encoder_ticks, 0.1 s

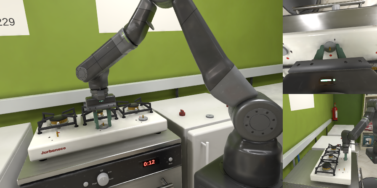R joints -37 40 82 -1 58 52, 517 258 933, 1 0 -100, 25 97 0, 39. Torso joints 444. Base. Camera -159 528 1215, 80 -56 -23, -58 -81 -7
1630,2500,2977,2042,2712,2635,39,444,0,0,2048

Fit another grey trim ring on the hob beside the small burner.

1630,2500,2977,2041,2712,2635,52,444,0,0,2048
